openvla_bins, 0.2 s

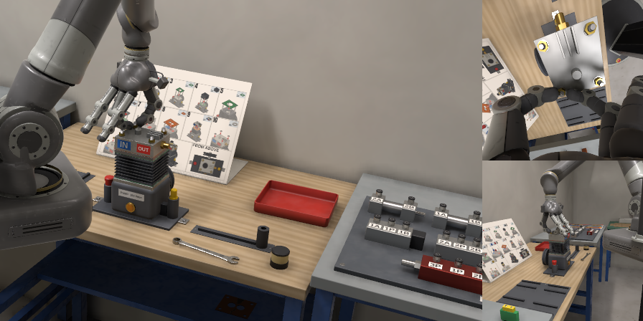R -266 -84 1692, -9 92 39, -66 24 -71, 12, tips 0 -19 157, 30 123 159, 0 17 159, -30 125 157. Base. Camera 1596, 9 -92 -39

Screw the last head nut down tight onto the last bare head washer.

128 128 128 128 128 128 12 128 127 128 128 128 128 128 126 129 128 128 128 128 128 128
